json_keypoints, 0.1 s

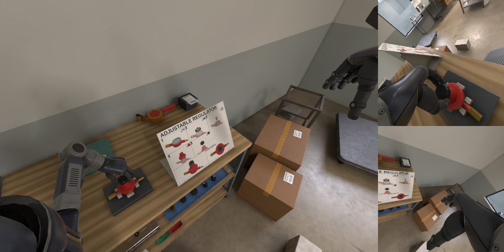R 481 -256 577, 0 0 -100, 100 0 0, 96, tips 15 -12 123, 21 106 124, 4 106 125, -13 107 122, -28 104 102. L 386 382 112, 0 0 -100, -38 93 0, 33, tips 16 -22 124, 24 -70 125, 6 -70 125, -11 -42 56, -22 -42 51. Base. Head 12 44. Camera 113 17 780, 70 15 -70, 21 -98 0
{"right": {"points": [480.7, -256.6, 696.6, 422.6, -256.4, 576.7, 538.6, -256.5, 576.5], "thumb": [14.9, -12.0, 123.1], "index": [21.1, 105.6, 124.2], "middle": [3.9, 106.3, 125.3], "ring": [-12.5, 106.7, 121.6], "little": [-28.1, 104.4, 102.2]}, "left": {"points": [385.3, 382.3, 231.7, 375.8, 406.9, 111.6, 395.9, 357.6, 111.7], "thumb": [15.9, -22.0, 124.1], "index": [24.0, -69.9, 124.9], "middle": [5.8, -70.5, 125.1], "ring": [-10.5, -42.4, 56.0], "little": [-21.9, -41.7, 51.3]}, "base": [0.0, 0.0, 0.000], "head": [0.211, 0.769]}

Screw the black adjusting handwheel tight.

{"right": {"points": [481.2, -256.4, 696.5, 423.0, -256.3, 576.6, 539.0, -256.3, 576.4]}, "left": {"points": [386.1, 384.0, 230.2, 386.9, 402.8, 110.2, 383.9, 364.7, 110.3], "thumb": [17.1, -52.0, 114.1], "index": [21.9, -55.0, 120.9], "middle": [5.9, -54.8, 119.0], "ring": [-10.8, -42.7, 55.6], "little": [-21.4, -41.7, 51.3]}}
